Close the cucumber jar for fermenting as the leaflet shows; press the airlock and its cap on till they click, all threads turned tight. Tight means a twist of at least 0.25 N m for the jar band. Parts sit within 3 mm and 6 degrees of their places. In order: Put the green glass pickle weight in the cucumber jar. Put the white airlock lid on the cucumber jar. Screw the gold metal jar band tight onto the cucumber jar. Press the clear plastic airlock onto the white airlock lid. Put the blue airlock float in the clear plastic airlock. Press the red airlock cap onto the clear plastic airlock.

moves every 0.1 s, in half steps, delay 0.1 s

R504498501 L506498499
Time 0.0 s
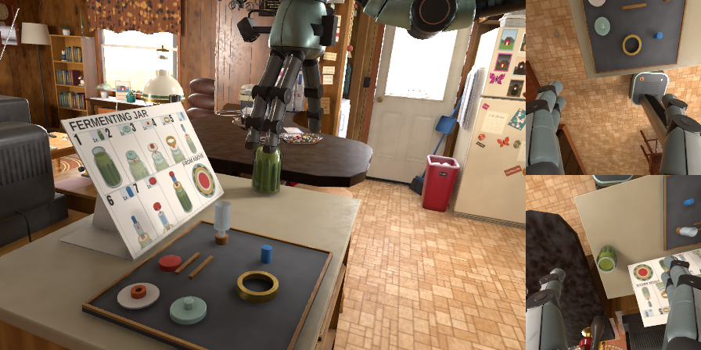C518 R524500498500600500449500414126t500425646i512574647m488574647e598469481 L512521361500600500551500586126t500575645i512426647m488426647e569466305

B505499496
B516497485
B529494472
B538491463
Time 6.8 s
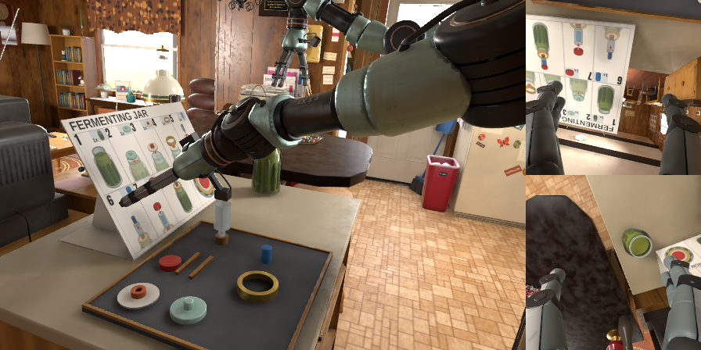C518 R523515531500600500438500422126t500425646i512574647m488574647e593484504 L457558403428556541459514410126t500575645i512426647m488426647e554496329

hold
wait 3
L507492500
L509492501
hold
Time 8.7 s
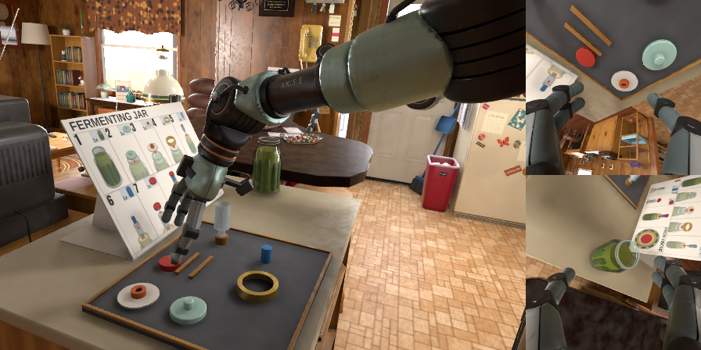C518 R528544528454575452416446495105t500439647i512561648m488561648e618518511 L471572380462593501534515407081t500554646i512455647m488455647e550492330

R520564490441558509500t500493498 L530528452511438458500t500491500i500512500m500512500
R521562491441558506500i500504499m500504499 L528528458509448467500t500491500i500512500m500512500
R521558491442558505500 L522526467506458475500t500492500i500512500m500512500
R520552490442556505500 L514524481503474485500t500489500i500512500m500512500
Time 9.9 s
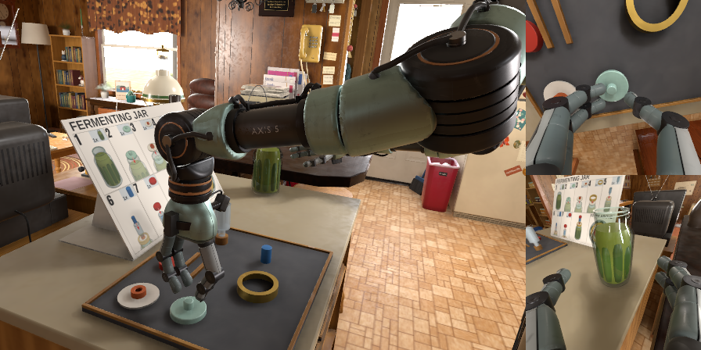C518 R535573523405524478478500597115t500433646i512565647m488565647e652540489 L479585367500600500581500442022t500522645i512482646m488483646e550504338

Lt500502502i500496501m500496501
hold
Lt500502501
L503498500
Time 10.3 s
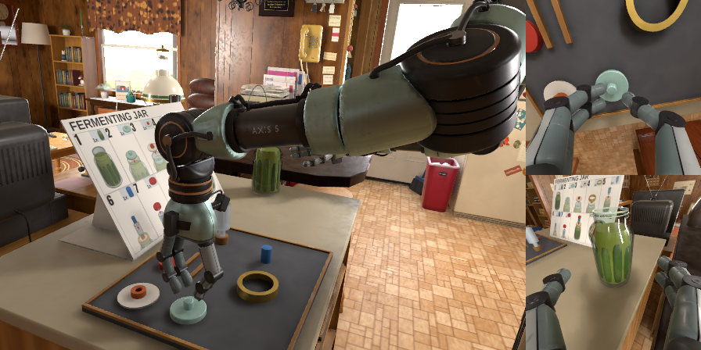C518 R535573523405524478478500597115t500433646i512565647m488565647e652540489 L479585367500600500581500442022t500521645i512482647m488482647e550504338

R504496501
hold
hold
L503498500
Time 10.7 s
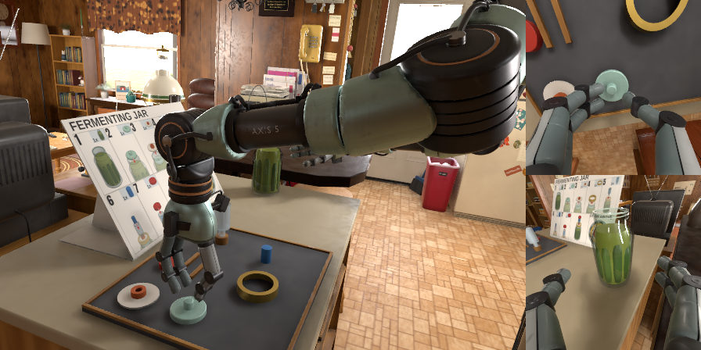C518 R535572523405524478477500597115t500433646i512565647m488565647e652540489 L479585367500600500581500442023t500521645i512480647m488480647e550504338

hold
L503504500
L504516501
L504522501
L502522501
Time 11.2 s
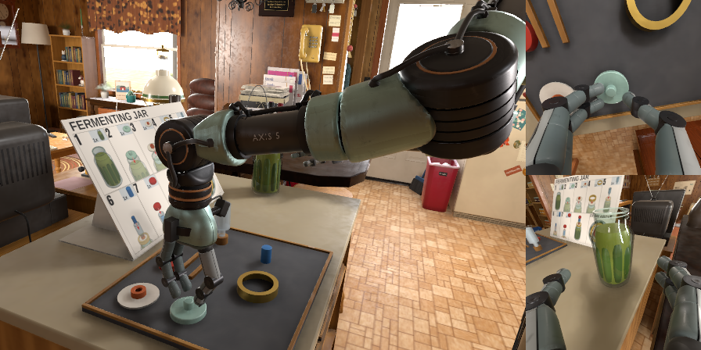C518 R535572523406524478477500597115t500433646i512565647m488565647e652540489 L479589367500600500581500442024t500521645i512480647m488480647e551507340

L502516501t500495500i500505500m500505500
L504508501
L503502500t500495500i500505500m500505500
Lt500495500i500505500m500505500
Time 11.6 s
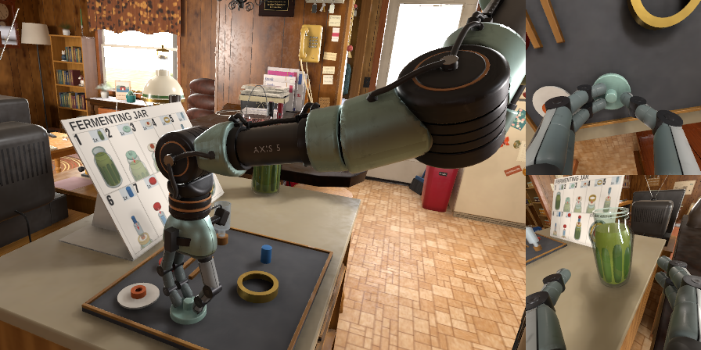C518 R535572523406524478477500597115t500433646i512565647m488565647e652540489 L479591367500600500581500442016t500517645i512484647m488484647e551509341

Lt500495500i500505500m500505500
Lt500495500i500505500m500505500
R502498501 Lt500495500i500505500m500505500
Lt500499499i500501499m500501499
Lt500493497i500505498m500506498
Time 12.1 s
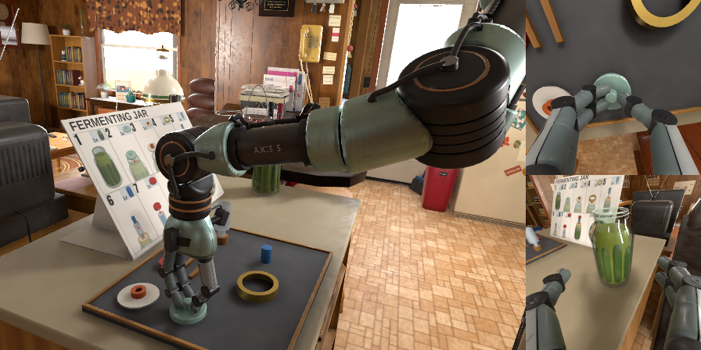C518 R535572523405524478477500597115t500433646i512565647m488565647e652540489 L479591367500600500581500442007t500512646i512489647m488488647e551509341

L503492500t500488493i500510495m500510495
L504478501t500484492i500512494m500513494
L503462512498502499500i500511495
L504446532500504497500
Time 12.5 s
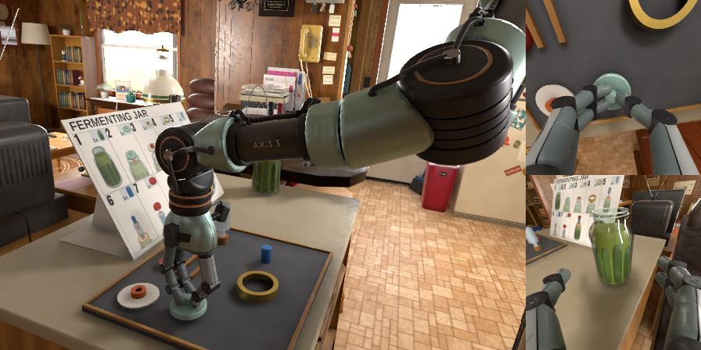C518 R535572523406524478477500597115t500433646i512565647m488565647e652540489 L479589367500600500581500442004t500511644i512490646m488490646e551508340

R504498501 L502436558501506496500m500512495
L503436581498508496500
L503440601498508499500
L502446608
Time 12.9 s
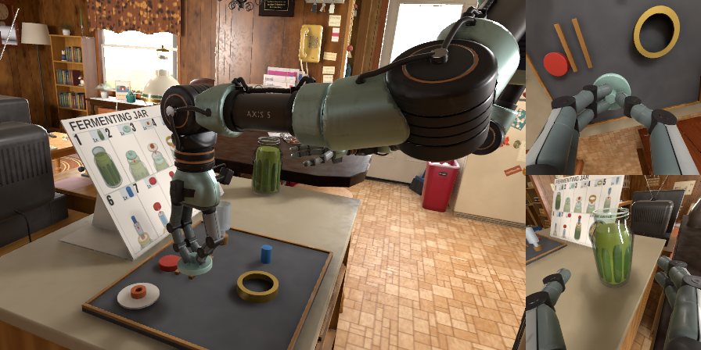C518 R535572523405524478477500597115t500433646i512565647m488565647e652540489 L479576381503600499578497438003t500510645i512490646m488490646e548508343

L501452607499502502500
L501458610500500503500
L503462611502498504500
L504464612502496504500
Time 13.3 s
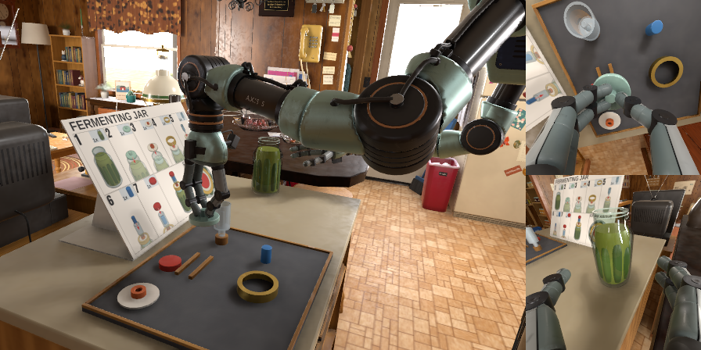C518 R535572523406524478478500597115t500433646i512565647m488565647e652540489 L479567405501600499578499437003t500510644i512490646m488490646e545518359

L509468613502494504500
L512470615505492504500
L516474613505490504500
L517476612503490502500
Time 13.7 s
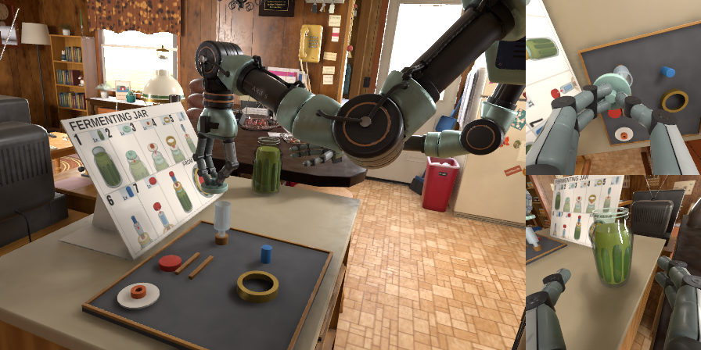C518 R535572523405524478478500597115t500433646i512565647m488565647e652540489 L480561430499600502581502441003t500510645i512490646m488490646e544524382

L522478613503492500500
L524478612503492500500
L527478609501494498500
L531478610500496497500
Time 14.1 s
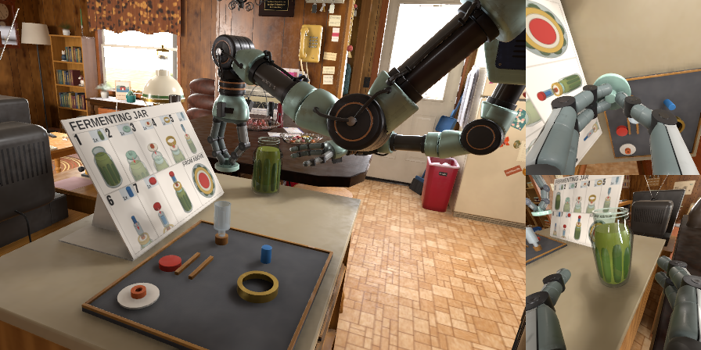C518 R535572523405524478478500597115t500433646i512565647m488565647e652540489 L485556454499600503585503447003t500510645i512490646m488490646e547525406

L534476612498496499500
L536474610498498499500
L536474606498500499500
L538474604498502499500
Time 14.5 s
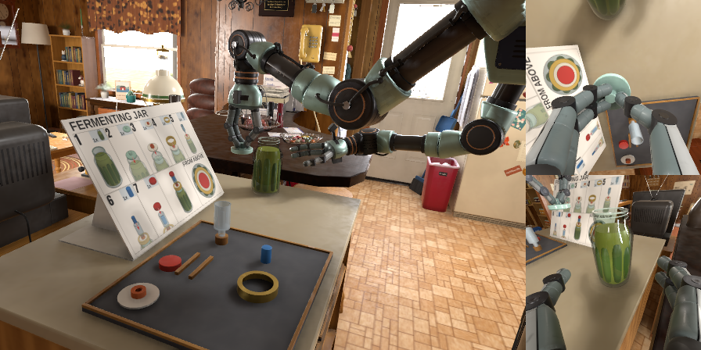C518 R535572523405524478478500597115t500433646i512565647m488565647e653540489 L493551481501600501586500448003t500510644i512490646m488490646e551516431

L539474603497504500500
L539476596499506502500
L535482578499506502500
L527486557500506500500
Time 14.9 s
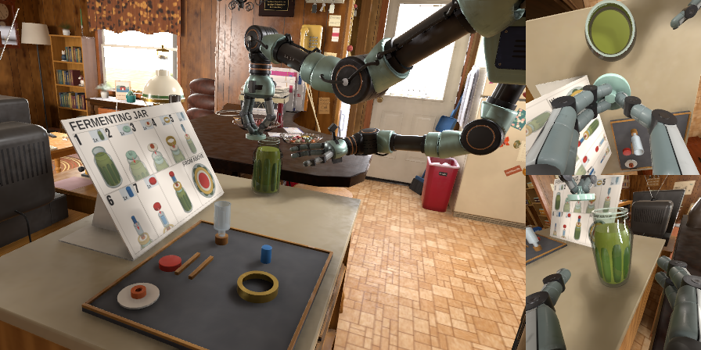C518 R535572523405524478478500597115t500433646i512565647m488565647e653540489 L500547500501600500584499445003t500510644i512490646m488490646e554507443

L519490539502504501500
L512494521
L505496506
L503498500
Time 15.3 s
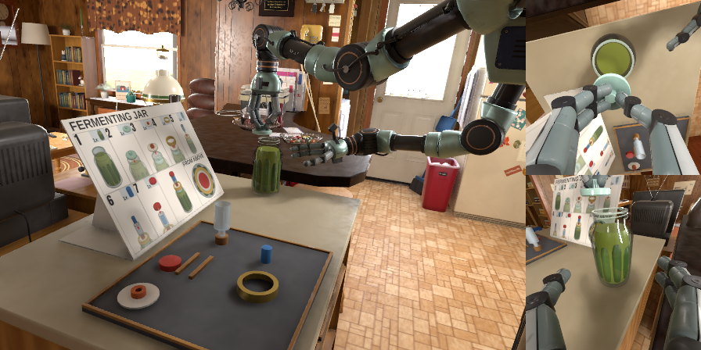C518 R535572523405524478477500597115t500433646i512565647m488565647e653540489 L504546508500600499583500444003t500510644i512490646m488490646e555500448

hold
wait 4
L502498494
hold
L502498497
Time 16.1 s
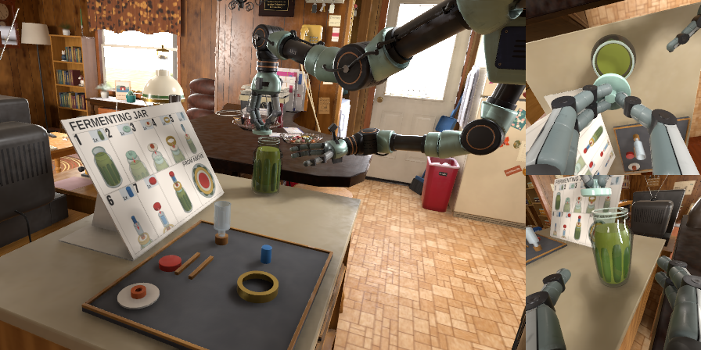C518 R535572523405524478477500597115t500433646i512565647m488565647e653540489 L504546508500600500583500444003t500510644i512490646m488490646e555500448

hold
hold
L510498507
L517500517499502502500
L526502529498502503500
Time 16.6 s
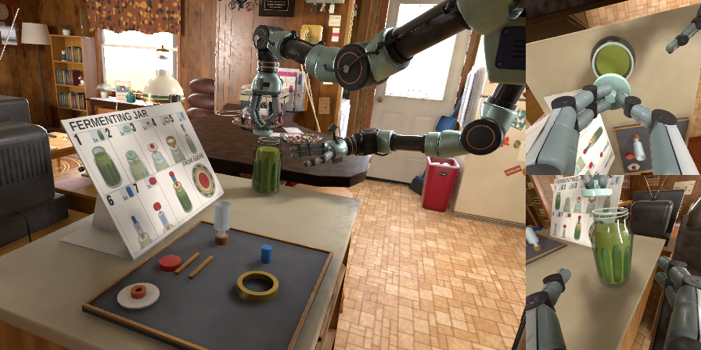C518 R535572523405524478477500597115t500433646i512565647m488565647e653540489 L505546510500600499583500444003t500510644i512490646m488490646e555500449

L528504536498500503500
L523510527498500503500
L513518512
L504522501
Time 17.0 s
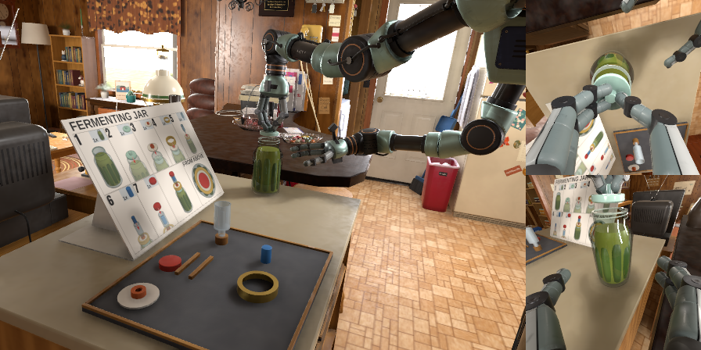C518 R535572523405524478477500597115t500433646i512565647m488565647e653540489 L509549516498600497582500443003t500510644i512490646m488490646e557496453

L502522497
L501522496
L502522497
L502518497
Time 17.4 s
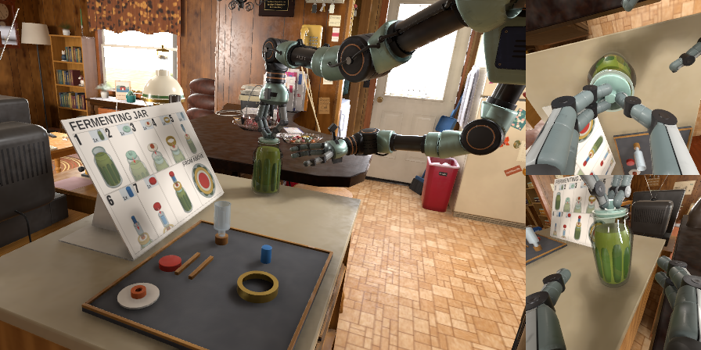C518 R535572523405524478477500597115t500433646i512565647m488565647e653540489 L509555516498600497582500443003t500510644i512490646m488490646e557496453

L502514497t500489495i500508497m500509496
L502508497t500496499i500503499m500503499
Lt500501500i500499500m500499500
Lt500502500i500498500m500498500
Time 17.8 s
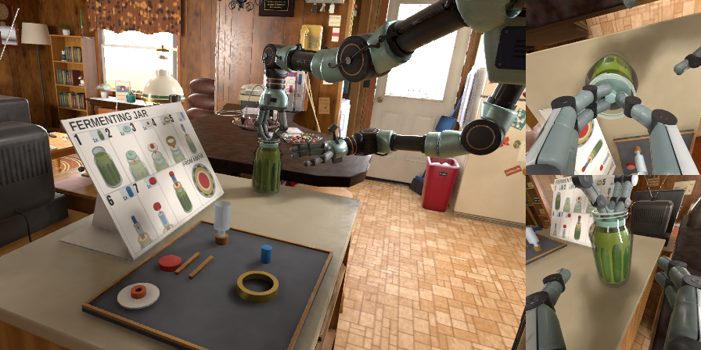C518 R535572523405524478477500597115t500433646i512565647m488565647e653540489 L509557517498600497582500443005t500511645i512490646m488489646e557496453

Lt500503500i500497500m500497500
hold
Li500498500m500498500
Lt500501500i500498500
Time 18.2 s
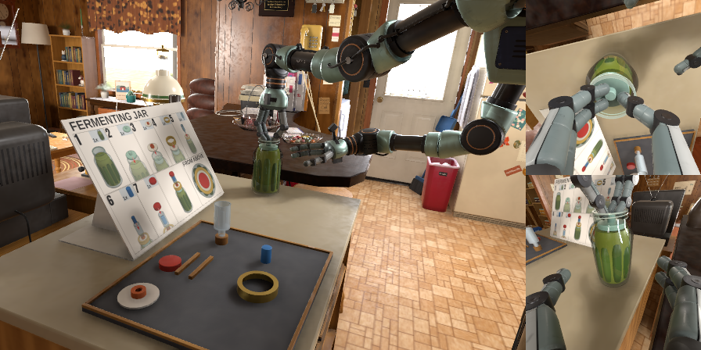C518 R535572523405524478477500597115t500433646i512565647m488565647e653540489 L509557516498600498582500443012t500515645i512486646m488485647e557496452

hold
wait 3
L502486497
L500470493i500498500
L496460485500496500500t500501500m500499500
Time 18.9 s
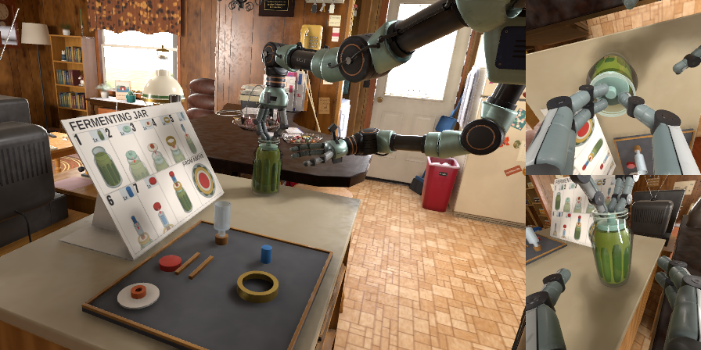C518 R535572523405524478477500597115t500433646i512565647m488565647e653540489 L509555516498600498582500443012t500515645i512486646m488485647e557496453

L486458472501492498500t500505500i500496500m500496500
L467466444502486497500t500510500i500491500m500491500
L451480417501480496500m500491500
L446494401501478496500t500506500
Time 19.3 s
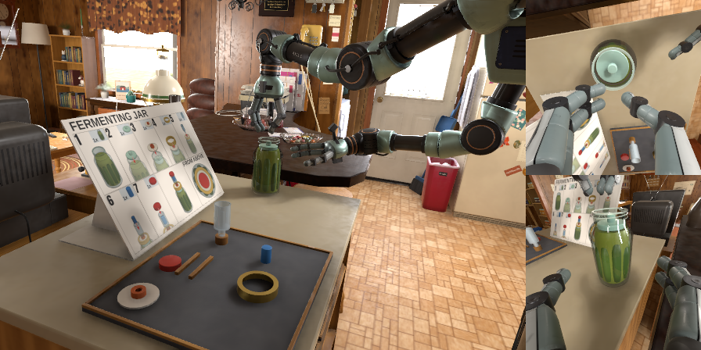C518 R535572523405524478477500597115t500433646i512565647m488565647e653540489 L504548508499600499586500450024t500521645i512480646m488480647e556500449

L445502393501480496500
L448510388501482496500
L452512390501484498500
L456518388500486500500
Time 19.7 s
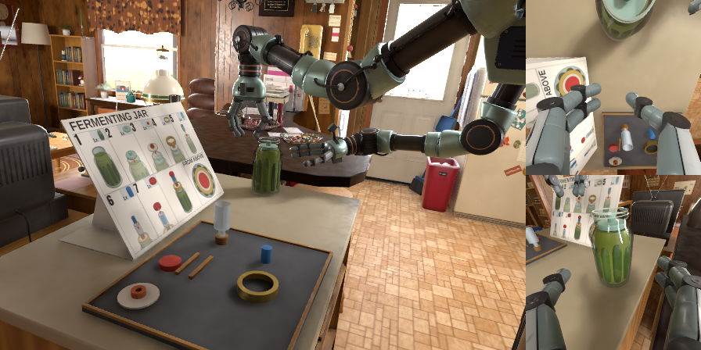C518 R535572523406524478477500597115t500433646i512565647m488565647e653540489 L490549482502600500593498464032t500525645i512476646m488475647e548512433

L459520390500490500500
L459522390499492502500
L459524390499492502500
L462526393497494500500
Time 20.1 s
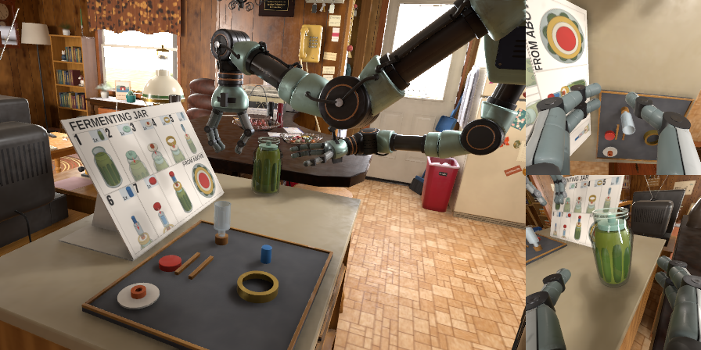C518 R535572523406524478477500597115t500433646i512565647m488565647e653540489 L481555459501600500596499471032t500525645i512476646m488475647e543518415

L464528390497494500500
L464530390500494500500
L464530390500494500500
L468530392498494499500
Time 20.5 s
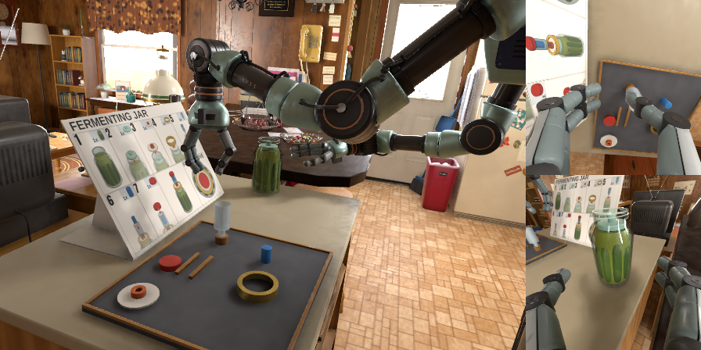C518 R535572523406524478477500597115t500433646i512565647m488565647e653540489 L473561438502600499597498475032t500525645i512476646m488475647e540520401

L469532390498492499500
L469530393500488500500
L470530392502486501500
L473530391502486501500
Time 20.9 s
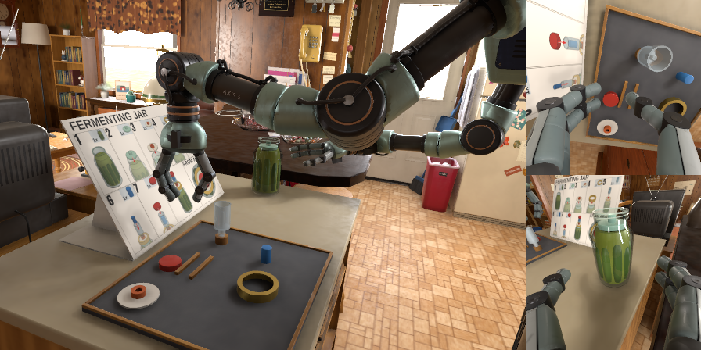C518 R535572523406524478477500597115t500433646i512565647m488565647e652540489 L465568414503600499598497482032t500525645i512476646m488475647e537518384

L476530388500482500500
L477530389500480503500
L480532391500478503500
L484536399500480503500
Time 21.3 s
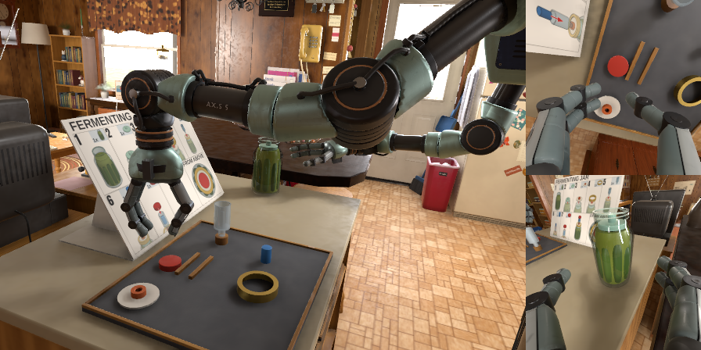C518 R535572523406524478477500597115t500433646i512565647m488565647e652540489 L459576387502600500600498498032t500525645i512476646m488475647e535512368

L487538419499482504500
L495540449498488503500
L501536476499494502500
L503526492
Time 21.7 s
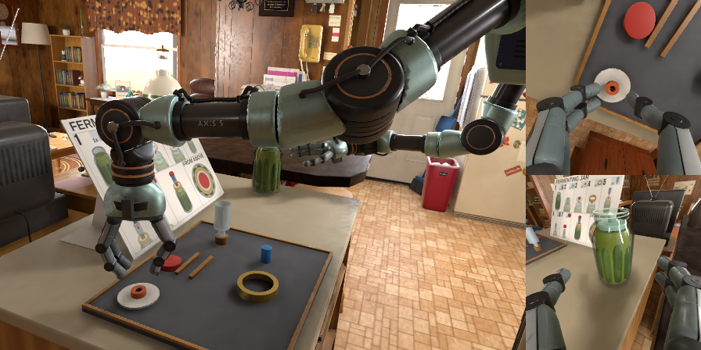C518 R535572523406524478477500597115t500433646i512565647m488565647e652540489 L456585375501600500600499507032t500525645i512476646m488475647e534510366

L503514500
hold
L503498500
hold
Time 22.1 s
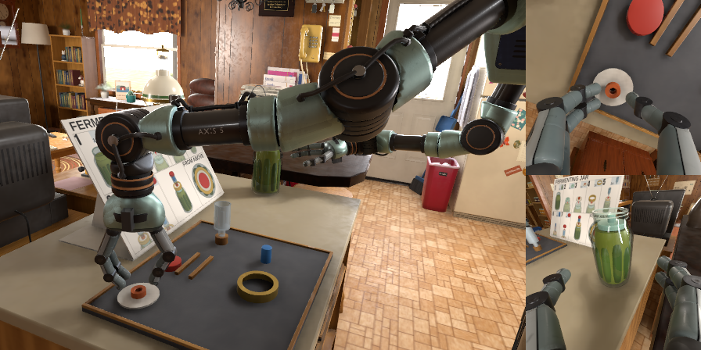C518 R535572523406524478477500597115t500433646i512565647m488565647e652540489 L456588374501600500600499507032t500525645i512476646m488475647e534510368

hold
hold
hold
L505496504
L504496505
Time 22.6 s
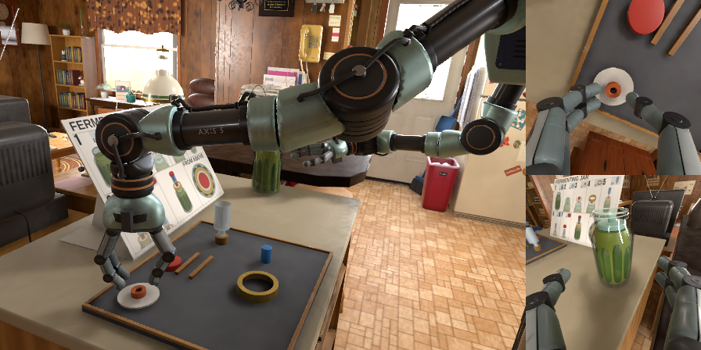C518 R535572523406524478477500597115t500433646i512565647m488565647e652540489 L456588374500600500600500507032t500525645i512476646m488475647e533510368

hold
hold
L506506499
L507516498
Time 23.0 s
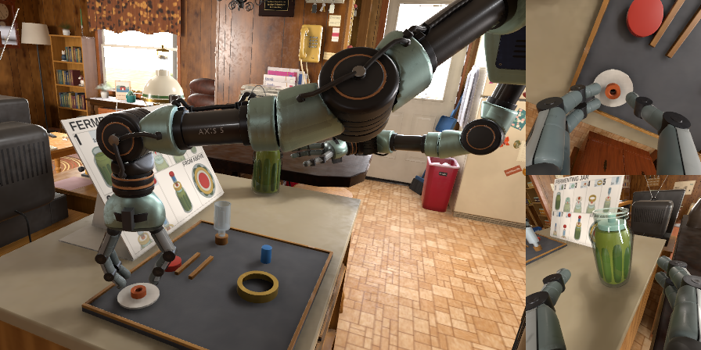C518 R535572523406524478477500597115t500433646i512565647m488565647e652540489 L456588375500600500600500507032t500525645i512476646m488475647e534510369

L507520498
L506516499t500496500i500503500m500504500
L504510501i500504500m500505500
Lt500496500m500505500
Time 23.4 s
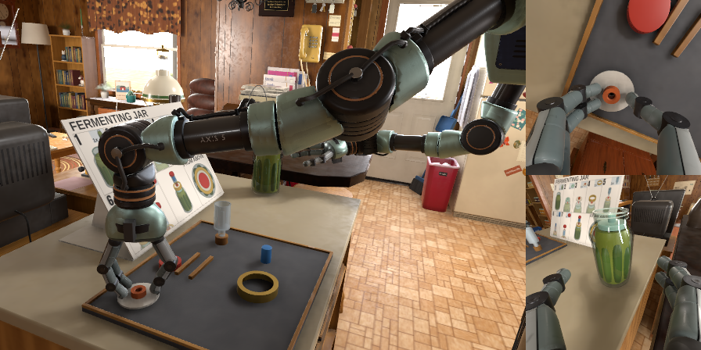C518 R535572523406524478477500597115t500433646i512565647m488565647e652540489 L457592374501600500600499507029t500524645i512477646m488477647e533510370

L504500501t500496500i500504500m500505500
Lt500496500i500504500m500505500
Lt500496500m500504500
Lt500496500i500504500m500504500
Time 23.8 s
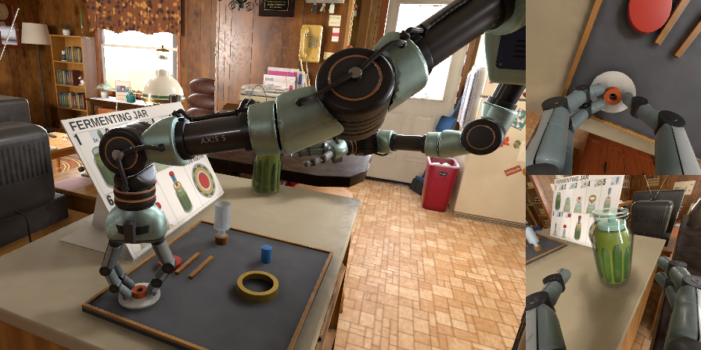C518 R535572523405524478477500597115t500433646i512565647m488565647e652540489 L457593374500600500600500507020t500519645i512482646m488482646e533510371

Lt500501500i500504500m500504500
Lm500499500
L503498500t500497499i500501500m500502499
L504486501t500492498i500501499m500503499
L504470505t500489496i500504498m500506498
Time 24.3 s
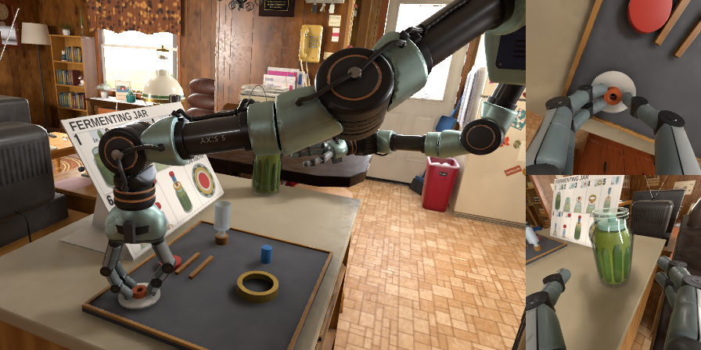C518 R535572523406524478477500597115t500433646i512565647m488565647e652540489 L457592374501600500600499507018t500519645i512484646m488484646e533510371

L507454525500504500500t500491497i500505498
L511444553498510499500i500506498m500507498
L517442582498516499500t500493498
L522446603498520499500
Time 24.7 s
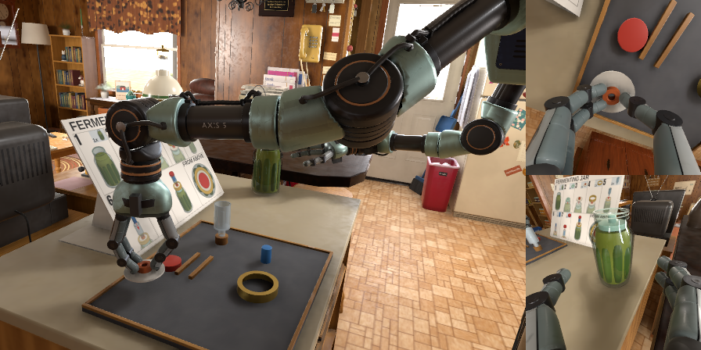C518 R535572523405524478477500597115t500433646i512565647m488565647e652540489 L458581385501600499600499500015t500516645i512483646m488484646e536513369

L526452611500520497500i500506498
L528454614500518497500
L529456616500518500500
L530460611500516500500
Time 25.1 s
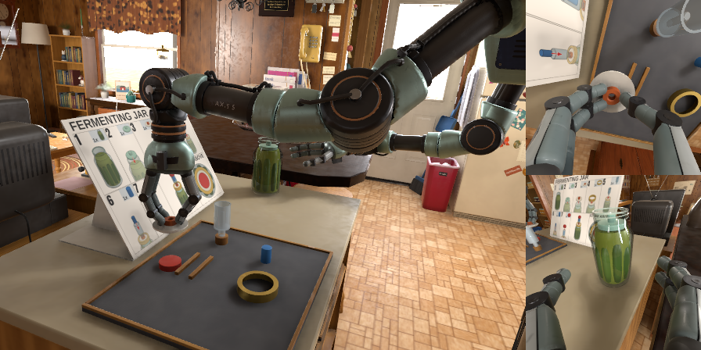C518 R535572523406524478477500597115t500433646i512565647m488565647e652540489 L463573407502600499599498488015t500517645i512484646m488484646e536516376

L533460614500514500500
L536460613500514500500
L538460614502514501500
L539462613502512501500
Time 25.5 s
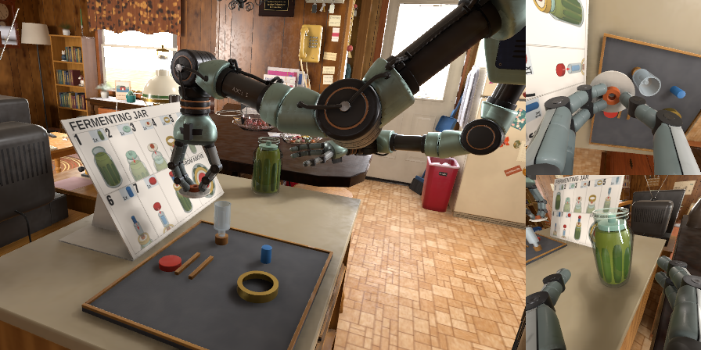C518 R535572523405524478477500597115t500433646i512565647m488565647e652540489 L470565431501600498597499476015t500517645i512484646m488484646e538519392

L541464610503512500500
L543464611503512500500
L546466610501512498500
L548468610501512498500
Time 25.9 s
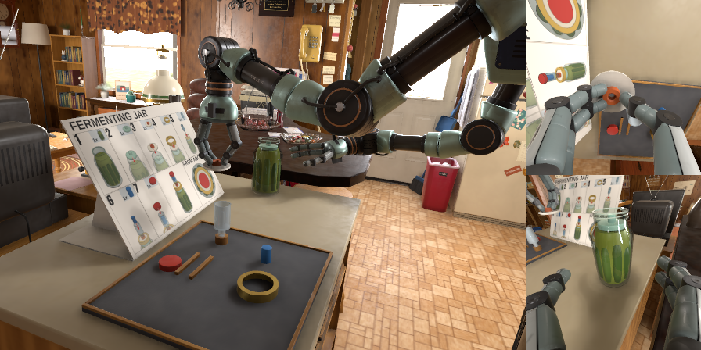C518 R535572523405524478477500597115t500433646i512565647m488565647e653540489 L479557456501600500595499468015t500517645i512484646m488484646e542519410

L551470609501512498500
L552470608503514500500
L554472609502516501500
L552476608502516501500
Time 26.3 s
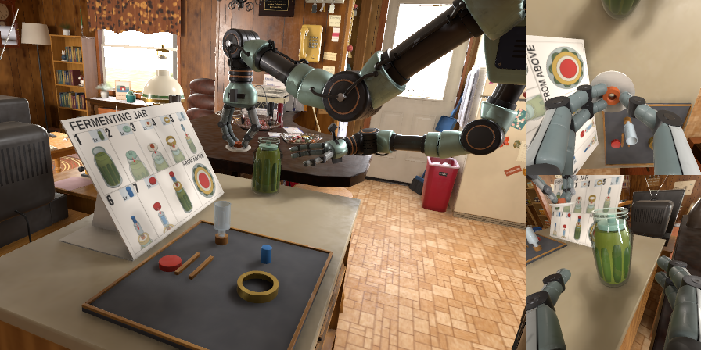C518 R535572523405524478477500597115t500433646i512565647m488565647e653540489 L490551480502600501591499458015t500517645i512484646m488484646e547515428

L552478605500516500500
L547482594499516502500
L539488576500514503500
L530492554500512503500
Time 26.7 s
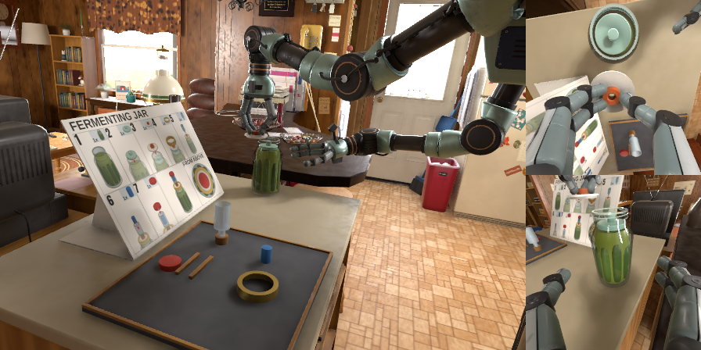C518 R535572523405524478478500597115t500433646i512565647m488565647e653540489 L500547502501600500585499448015t500517645i512484646m488484646e553505443

L519494531502508501500
L511496515502504501500
L505498504
hold
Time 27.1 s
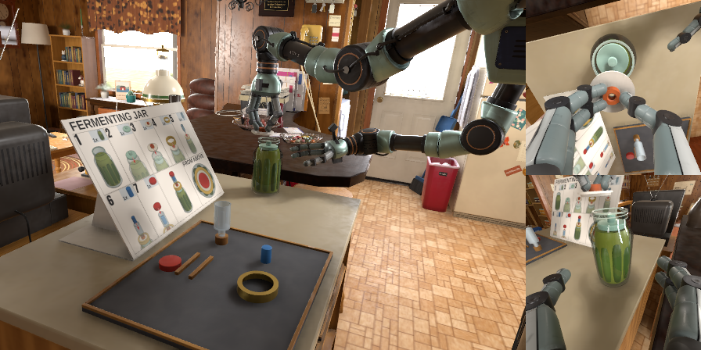C518 R535572523405524478477500597115t500433646i512565647m488565647e653540489 L504547509500600500582500443015t500517645i512484646m488484646e555501448

hold
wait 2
L502500494
L500500493
hold
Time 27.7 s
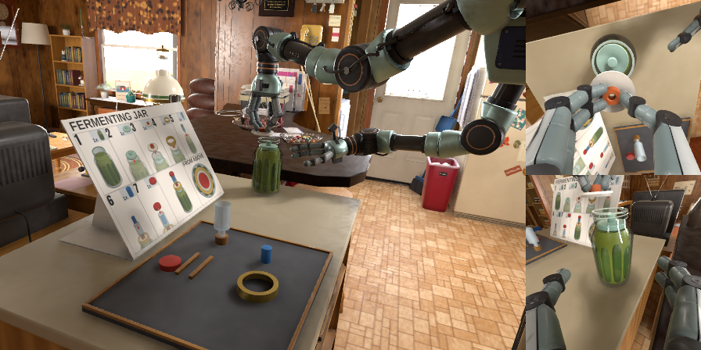C518 R535572523405524478477500597115t500433646i512565647m488565647e653540489 L504547508500600500583500444015t500517645i512484646m488484646e555501448

hold
hold
L508498506
L515500516
L524502528498500499500
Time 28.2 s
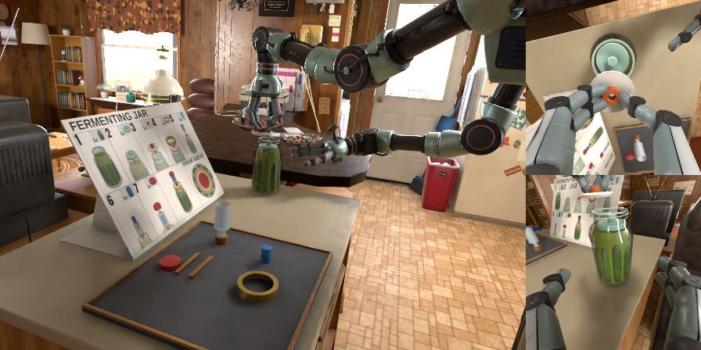C518 R535572523405524478477500597115t500433646i512565647m488565647e653540489 L504547509500600500583500444015t500517645i512484646m488484646e555501448

L528504536
L522510528
L515516513
L508516503
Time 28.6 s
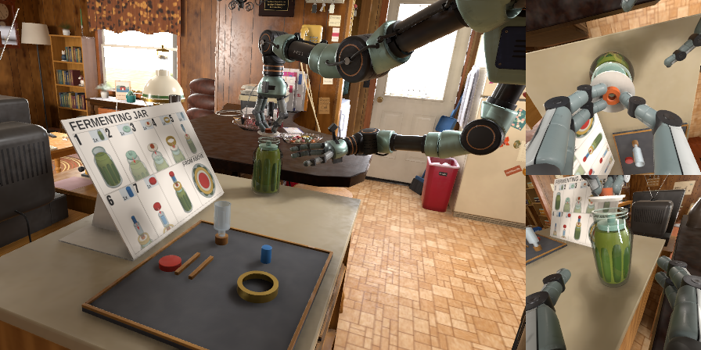C518 R535572523405524478477500597115t500433646i512565647m488565647e653540489 L509549516500600499583499444015t500517645i512484646m488484646e556496452

L502514497
L501510496
L501508496500502500500t500494498i500505498m500505498
L502504497t500498500i500502500m500502500
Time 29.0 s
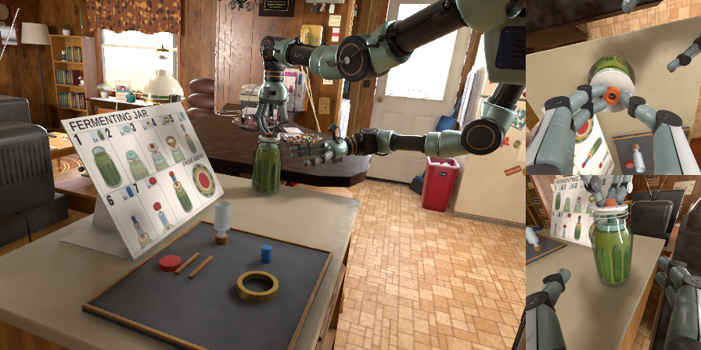C518 R535572523405524478477500597115t500433646i512565647m488565647e653540489 L509553516501600499582499443015t500517645i512484646m488484646e556495452

Lt500501500i500499500m500499500
Lt500502500i500497500m500498500
Lt500503500i500496500m500496500
Lt500504500i500496500m500495500
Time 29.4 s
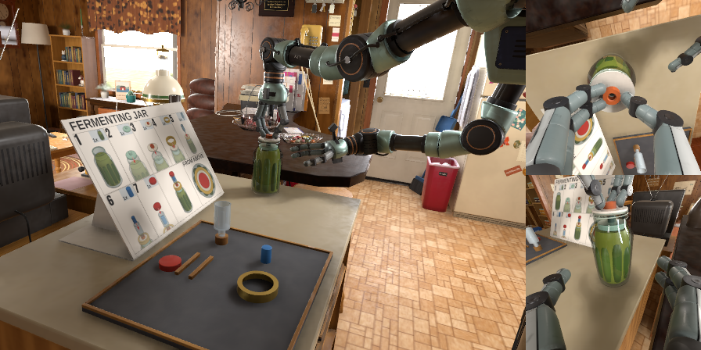C518 R535572523405524478477500597115t500433646i512565647m488565647e653540489 L509553516500600499582499443019t500518645i512482646m488483646e556495452

Lt500504500i500496500
Lt500504500m500496500
Lt500503500i500497500m500497500
Lm500497500
